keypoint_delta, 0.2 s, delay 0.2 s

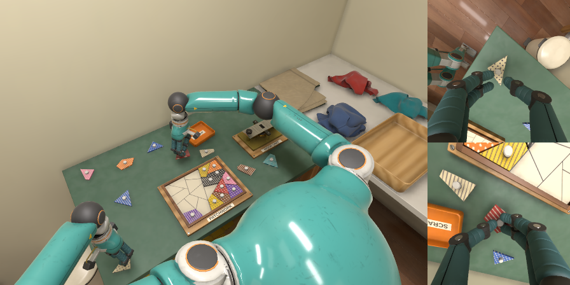R -131 824 727, -2 100 -4, -47 -5 -88, 4, tips 0 -11 144, 12 10 146, -12 10 146. L -288 821 308, 5 100 -2, -93 5 36, 16, tips 0 17 145, 12 -16 146, -12 -16 146. Base. Camera 882, -1 73 68, 100 1 0

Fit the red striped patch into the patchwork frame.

R500498498499499495504500503t500504499i500498499m500496499 L500500500504500499496501502t500500500i500500500m500500500
